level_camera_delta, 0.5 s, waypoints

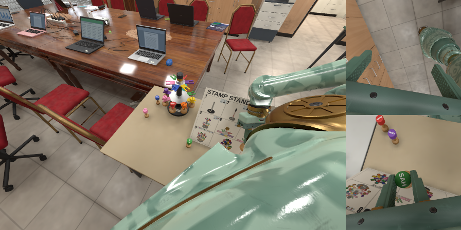R 311 453 211, 4 85 -52, -100 1 -6, 26. L -476 109 -276, 0 100 0, 80 0 60, 110. Base. Head -37 53. Camera 1422, 0 79 61, 100 0 0

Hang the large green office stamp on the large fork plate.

R365405607500561501490 L500500500
